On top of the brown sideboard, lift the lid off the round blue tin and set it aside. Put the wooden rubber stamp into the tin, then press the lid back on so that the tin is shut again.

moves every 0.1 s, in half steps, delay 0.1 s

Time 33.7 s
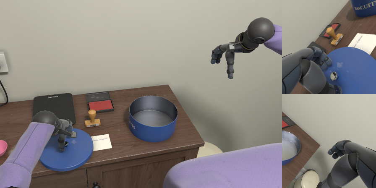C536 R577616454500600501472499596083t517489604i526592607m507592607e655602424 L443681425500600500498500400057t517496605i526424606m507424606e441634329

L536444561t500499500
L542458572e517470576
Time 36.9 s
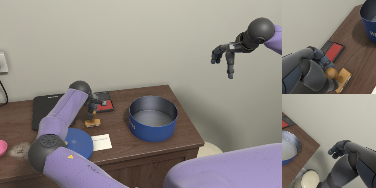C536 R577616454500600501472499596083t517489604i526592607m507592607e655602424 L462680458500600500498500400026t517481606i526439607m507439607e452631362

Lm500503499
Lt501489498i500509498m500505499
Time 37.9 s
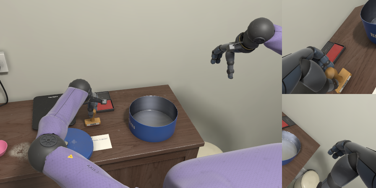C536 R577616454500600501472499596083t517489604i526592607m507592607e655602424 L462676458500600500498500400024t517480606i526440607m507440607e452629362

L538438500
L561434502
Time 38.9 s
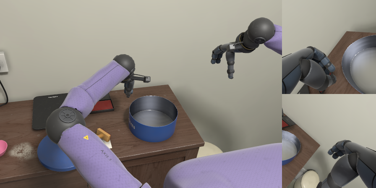C536 R577616454500600501472499596083t517489604i526592607m507592607e655602424 L497654460500600500498500400005t517470606i526449606m507449606e462615370

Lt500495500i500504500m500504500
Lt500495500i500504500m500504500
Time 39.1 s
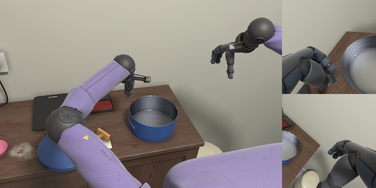C536 R577616454500600501472499596083t517489604i526592607m507592607e655602424 L497654460500600500498500400001t517468606i526452606m507452606e462615370

L498502496499502501500t500513500i500487500m500487500
L494506495496506502500t500522500i500478500m500481500
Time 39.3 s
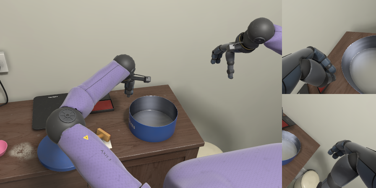C536 R577616454500600501472499596083t517489604i526592607m507592607e655602424 L497654460499600499497499400002t517468606i526450607m507450607e462615370

L487510491493514502500
L477514487492520503500m500489500
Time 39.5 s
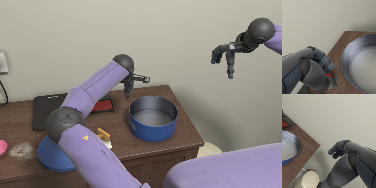C536 R578616454500600501472499596083t517489604i526592607m507592607e655602424 L496655459499600497492497400033t517484606i526435607m507435607e461616370

L471518484487526505500
L471520481485528505500m500498500
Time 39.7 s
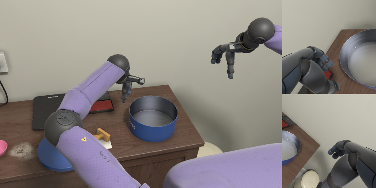C536 R577616454500600501472499596083t517489604i526592607m507592607e655602424 L492657458496600493483492402040t517488606i526432607m507432607e460618370

L471520481485530505500
L470520483485530505500
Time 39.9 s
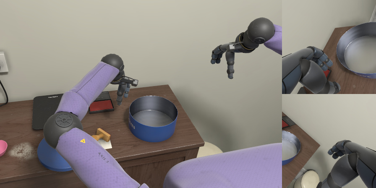C536 R577616454500600501472499596083t517489604i526592607m507592607e655602424 L489659456494599487472486405042t517488606i526431607m507431607e460620370

L470520483486530506500
L471522481486530506500
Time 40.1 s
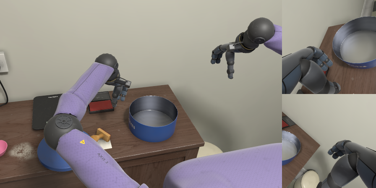C536 R577616454500600501472499596083t517489604i526592607m507592607e655602424 L486661454490598483462480410042t517489606i526431606m507431606e460621371

L471524481485530505500
L475526483483530506500
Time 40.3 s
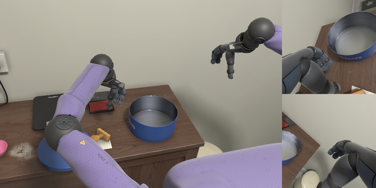C536 R577616454500600501472499596083t517489604i526592607m507592607e655602424 L482664452486597479452475416042t517489606i526431606m507431606e460623372

L475534483487524505500e506508511
L471548481493514505500
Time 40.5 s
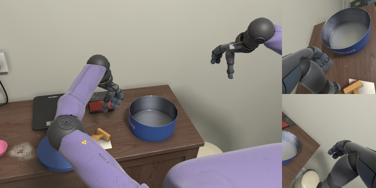C536 R577616454500600501472499596083t517489604i526592607m507592607e655602424 L479667450482595475445469423042t517489606i526431606m507431606e461624373

L471552484497508503500
L483544489
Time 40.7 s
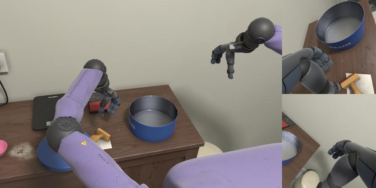C536 R577616454500600501472499596083t517489604i526592607m507592607e655602424 L476673448480595474442468425042t517489606i526431606m507431606e460626372

L493528493500500500500
hold
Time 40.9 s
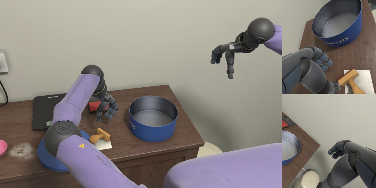C536 R577616454500600501472499596083t517489604i526592607m507592607e655602424 L475676448480595474442468425042t517489606i526431606m507431606e459628371

hold
hold
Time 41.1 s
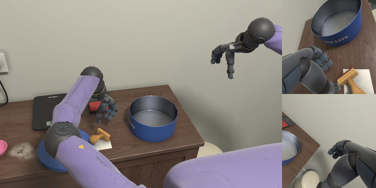C536 R577616454500600501472499596083t517489604i526592607m507592607e655602424 L475676448480595474442468425042t517489606i526431606m507431606e459628371

L500514494501502499500t500497500i500502500m500501500
L498530490t500493499i500504499m500502499
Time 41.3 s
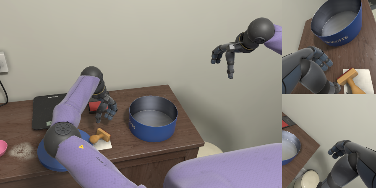C536 R578616454500600501472499596083t517489604i526592607m507592607e655602424 L475677448481595475442468425041t517488606i526431606m507431606e458629371

L494540486501502499500t500497500i500502500m500501500
L494542486501502499500t500494499i500505499m500503500
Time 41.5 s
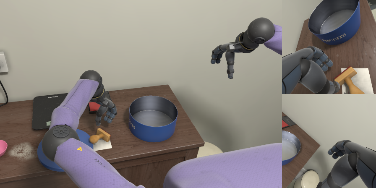C536 R577616454500600501472499596083t517489604i526592607m507592607e655602424 L474683446481595475441469426035t517484605i526433606m507433606e457631369

L494538489t500499500i500501500m500501500
L495530490t500494499i500504499m500502500
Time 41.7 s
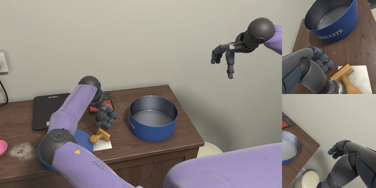C536 R577616454500600501472499596083t517489604i526592607m507592607e655602424 L473686445481595476441469426032t517482605i526435606m507435606e456633368

L498518493t500503500i500500501m500500501
hold
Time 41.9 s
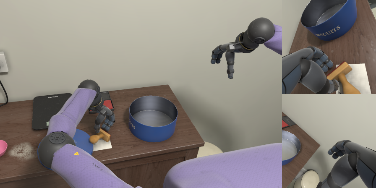C536 R577616454500600501472499596083t517489604i526592607m507592607e655602424 L473688444481595476441469426030t517481605i526435606m507435606e455634368

Lt500504501
hold
Lt500496501i500506500m500506500
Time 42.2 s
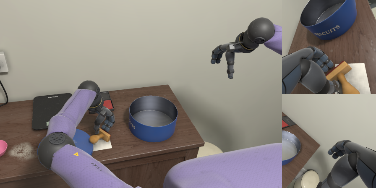C536 R577616454500600501472499596083t517489604i526592607m507592607e655602424 L473688444481595476441469426035t517485606i526434607m507434607e455634367

Lt500495500
Lt500494500i500506500m500506500
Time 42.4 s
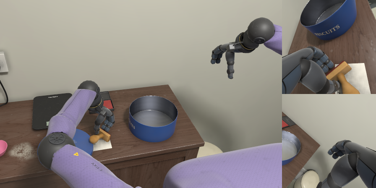C536 R577616454500600501472499596083t517489604i526592607m507592607e655602424 L473688444481595476441469426027t517482606i526439607m507439607e455634368

Lt500494500i500506500m500506500
Li500506500m500506500
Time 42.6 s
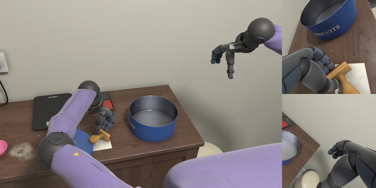C536 R577616454500600501472499596083t517489604i526592607m507592607e655602424 L473688445481595476441469426021t517479606i526442607m507442607e455634368

Lt500496500i500506500m500506500
Lt500495500i500506500m500506500
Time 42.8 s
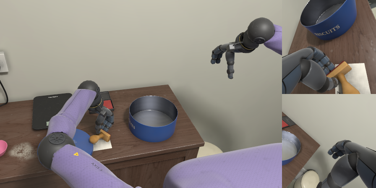C536 R577616454500600501472499596083t517489604i526592607m507592607e655602424 L473688445481595476441469426015t517477606i526445607m507445607e455634368

Lt500499499i500501499m500506499
Lt500493498i500505498m500503499
